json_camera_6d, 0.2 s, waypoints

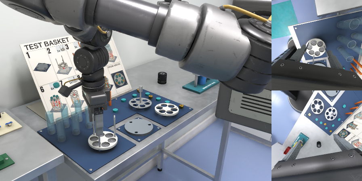R 137 -222 1036, -1 91 41, -99 5 -13, 110. L -121 102 801, -1 91 42, -38 -39 84, 73. Base. Camera 492, 1 -91 -42
{"right": {"position": [0.137, -0.222, 1.036], "rotation": [0.138, 0.410, -0.901, -0.990, 0.052, -0.128], "gripper": 0.110}, "left": {"position": [-0.121, 0.102, 0.801], "rotation": [-0.925, 0.151, -0.349, -0.380, -0.393, 0.837], "gripper": 0.073}, "base": [0.000, 0.000, 0.000]}

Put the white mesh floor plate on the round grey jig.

{"right": {"position": [0.138, -0.222, 1.036], "rotation": [0.138, 0.410, -0.901, -0.990, 0.051, -0.128], "gripper": 0.110}, "left": {"position": [-0.104, 0.076, 0.805], "rotation": [-0.933, 0.143, -0.331, -0.361, -0.395, 0.845], "gripper": 0.065}, "base": [0.000, 0.000, 0.000]}
